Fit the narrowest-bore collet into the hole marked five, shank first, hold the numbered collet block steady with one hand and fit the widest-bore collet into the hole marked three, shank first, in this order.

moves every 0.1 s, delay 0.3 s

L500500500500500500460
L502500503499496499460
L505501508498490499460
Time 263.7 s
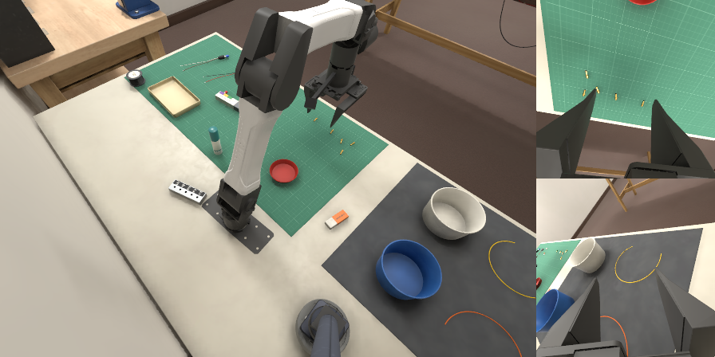C557 R644630261510537592593530478075 L535633387499600498424501565075

L511502514498482497467
L515502522498474496500
L519502528497468495500
L522503532497463494500
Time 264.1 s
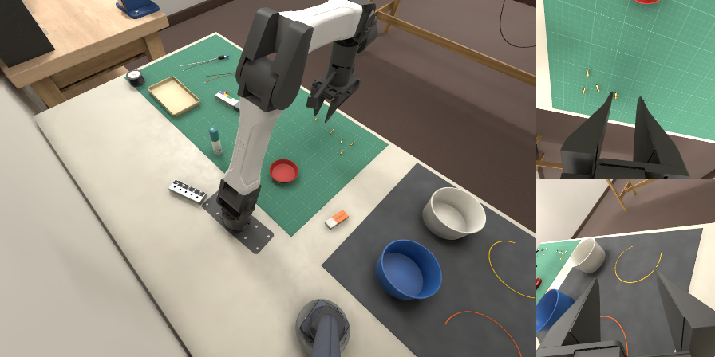C557 R644630261510537592593530478075 L537633388501600497419502558018

L524503534496460494500
L525503535496458494500
L526503536497458493500
L526503537498459493500
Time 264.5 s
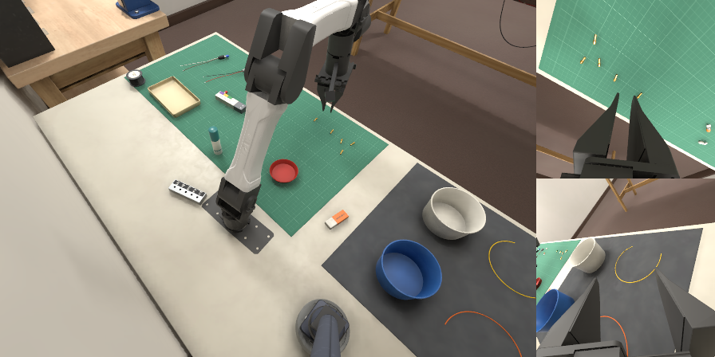C557 R644630261510537592593530478075 L543633398509600496403509521018

L526504537498459493500
L526505539498459493500
L525506539498459493500
L525507539498459492500
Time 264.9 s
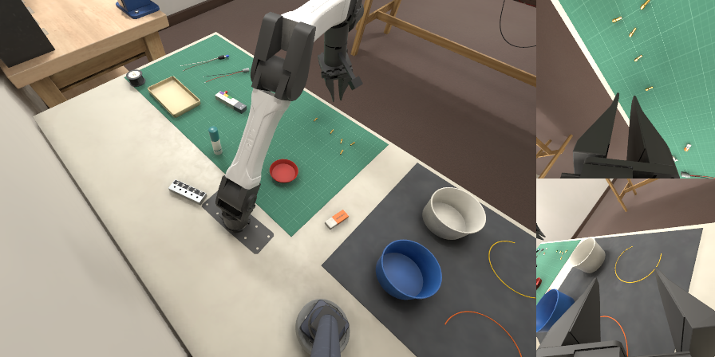C557 R644630261510537592593530478075 L552633409517599499405516473018

L523510535499463494500
L522516527498469496500
L516516520498476498500
L511510514500483498500
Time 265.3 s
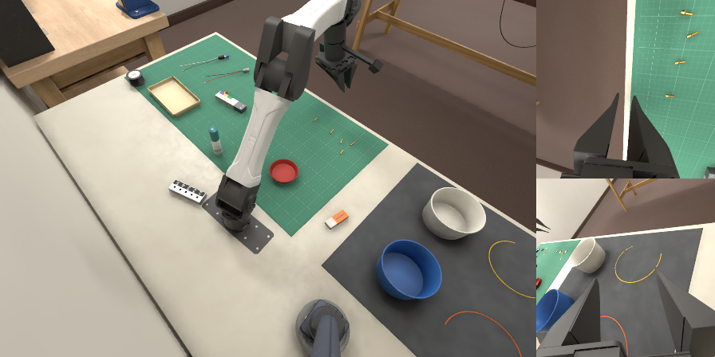C557 R644630261510537592593530478075 L560634421523597507429521433018

L507506507501490498500
L505504502
hold
hold
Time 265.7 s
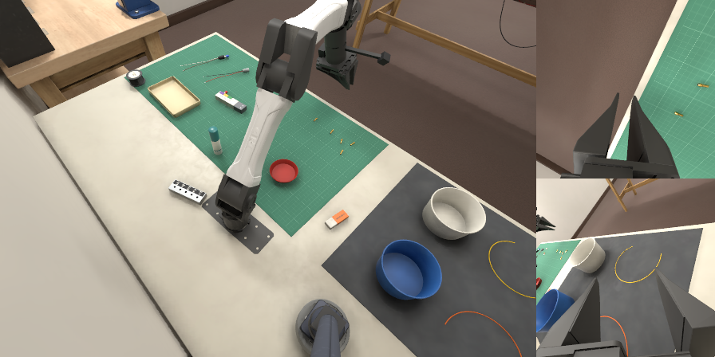C557 R644630261510537592593530478075 L564637427525596512447524418018

L502495500502501500500
L502496495504505502500
L501496489507511504500
L499497481510518507500
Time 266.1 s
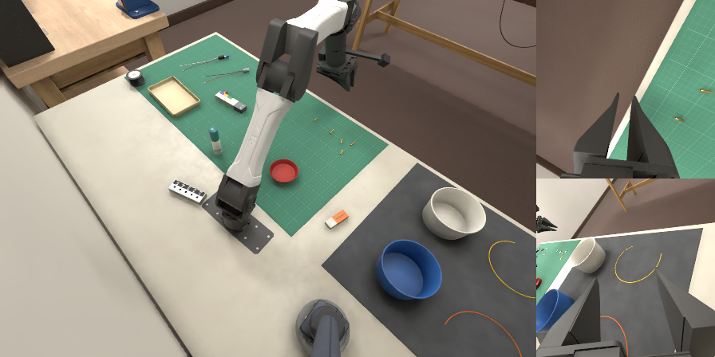C557 R644630261510537592593530478075 L564639427524596511448522418018

L496498475513524509500
L494498470516529511500
L493499467518532513500
L493500465519533514500
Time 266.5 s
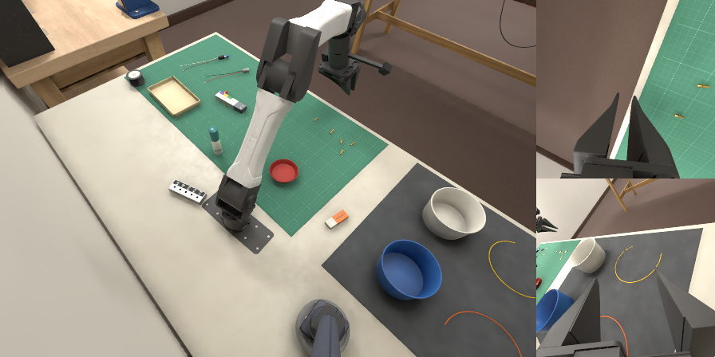C557 R644630261510537592593530478075 L564639422520597516433526430018

L493501465519534514500
L493503465519534514500
L493504466519534514500
L493508466519534513500
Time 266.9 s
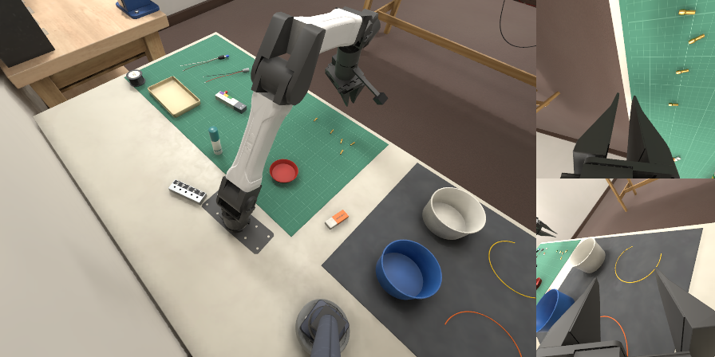C557 R644630261510537592593530478075 L562641411514594530409524467018

L493511467518532513500
L494516470516528511500
L495519476514523509500
L496522484509516507500
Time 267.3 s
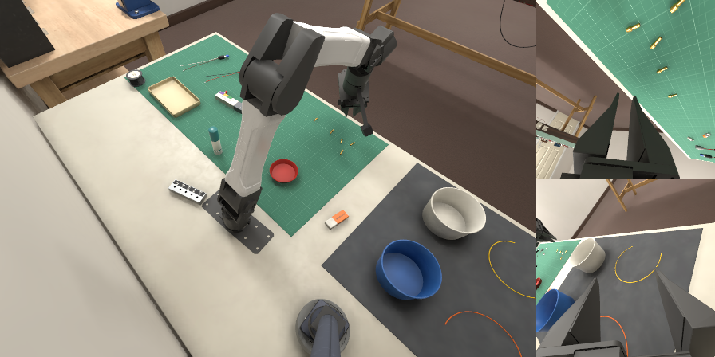C557 R644630261510537592593530478075 L560644399515589544401512509018

L495522490505509505500
L496515494502504503500
hold
L499503499501501501500
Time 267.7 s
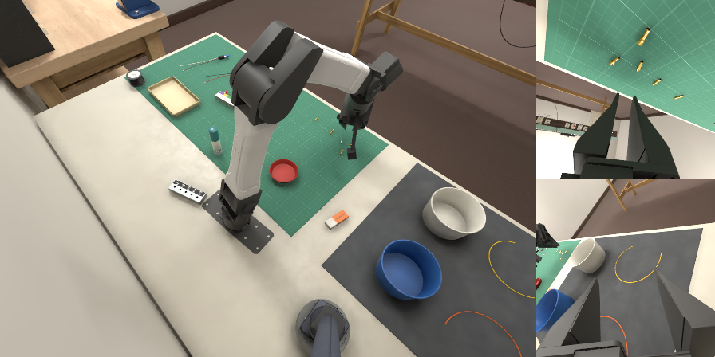C557 R644630261510537592593530478075 L559652393517585550405501531018

hold
hold
L497503500500500500500
L495505501500500499500
L493508500
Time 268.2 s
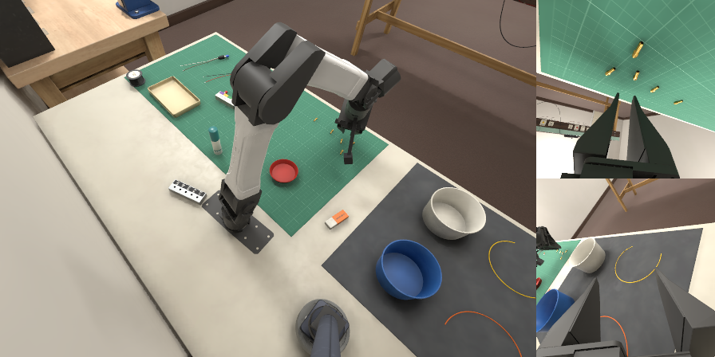C557 R644630261510537592593530478075 L559653393517585550405500532018

L492511500500501498500
L493513501
L495513501500500499500
L498509501
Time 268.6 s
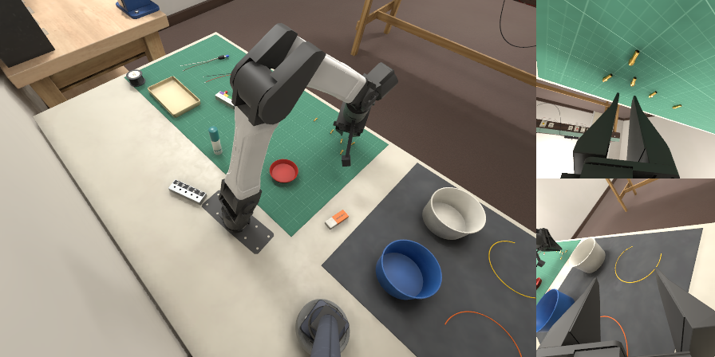C557 R644630261510537592593530478075 L557657392517585550405500532018

L500507500
hold
hold
hold
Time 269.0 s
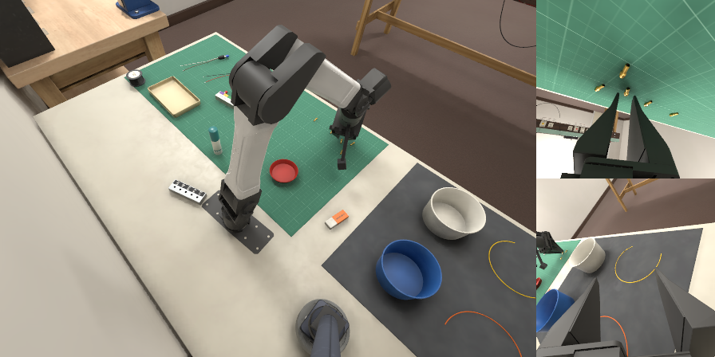C557 R644630261510537592593530478075 L556659393518584550405501532018

hold
L497507499
L496508500499499501500
L496508500500498501500
L499507498500499501500
L501507497500500501500
L500507497
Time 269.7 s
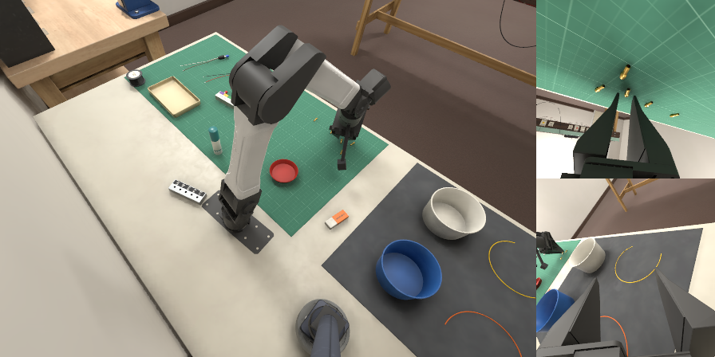C557 R644630261510537592593530478075 L556660393518585550405501532018

hold
hold
L500505499500500500482
L500503499
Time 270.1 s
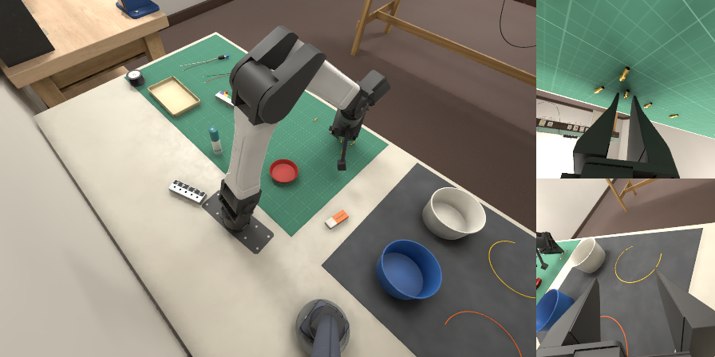C557 R644630261510537592593530478075 L556660392518584551405501532018

L500503499
hold
hold
hold
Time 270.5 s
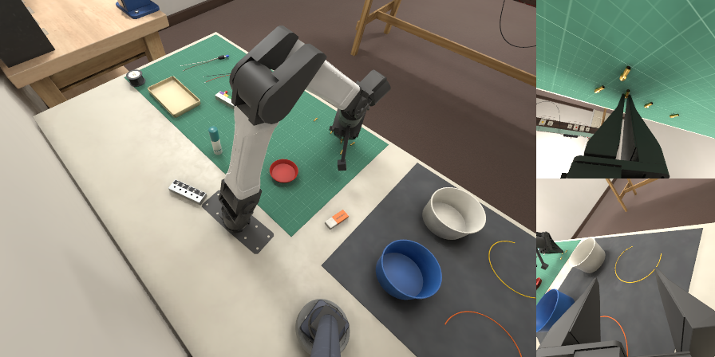C557 R644630261510537592593530478075 L557660392518584551405501532005

hold
L499490500500496500500
L497479501501491499500
L492472501502482499500
L488470501503473499500
L484476500503465500500
L479485499503460501500
L475490499502457502500
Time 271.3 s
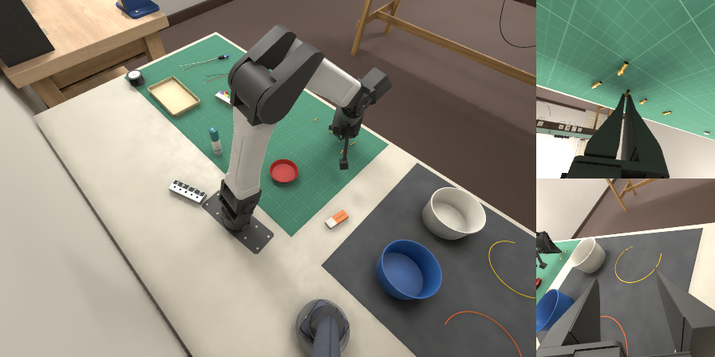C557 R644630261510537592593530478075 L554656392510585552402500519005

L472495500502455503500
L473501498502456503500
L474504496502458503500
L478506495501463502500
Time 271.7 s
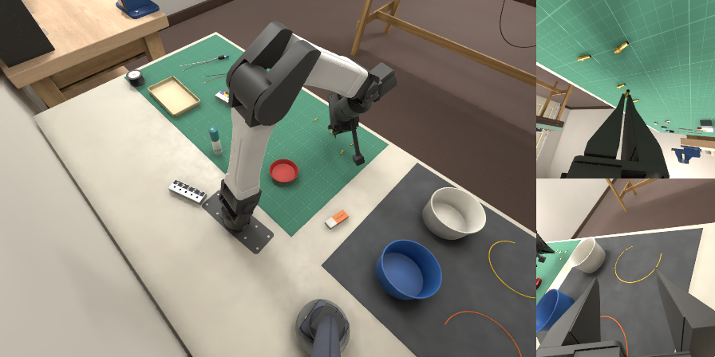C557 R644630261510537592593530478075 L546651391484583553404499473005

L483507495500469501500
L487510496500477501500
L489513496499484501500
L494511498499491501500
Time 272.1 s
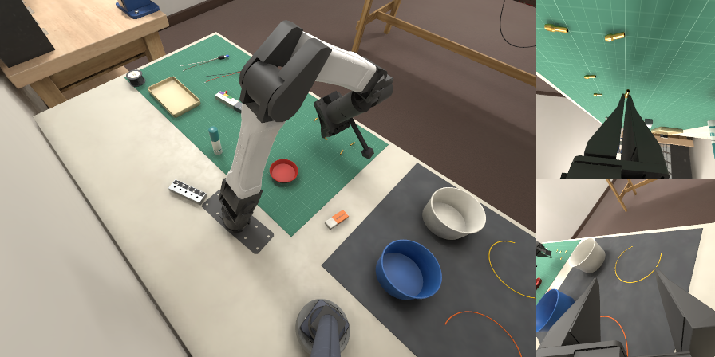C557 R644630261510537592593530478075 L538652389459582540427497432005

hold
hold
hold
L500507498500500501500
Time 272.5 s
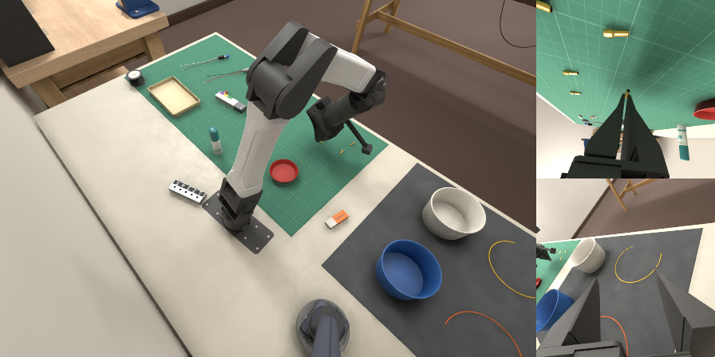C557 R644630261510537592593530478075 L535655388452582533440497420005

L502510498500501501500
L501511498
L500511498500500502500
L499510498
L499509499500500503524
